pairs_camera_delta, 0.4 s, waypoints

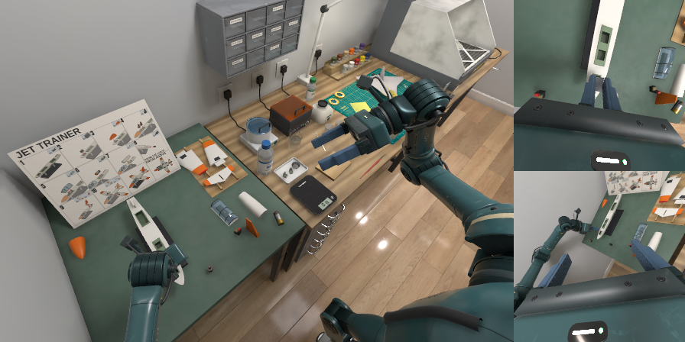R 137 -40 515, -85 44 30, 9 -44 89, 110. L -238 248 648, -19 30 94, 76 -56 33, 14. Base. Camera 1582, 2 -62 -78

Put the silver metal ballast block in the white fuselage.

R: position x=+0 y=+0 z=+0 | L: position x=+1 y=+5 z=+5 rotation rx=+0.1 ry=+0.7 rz=-0.2 grip=-14
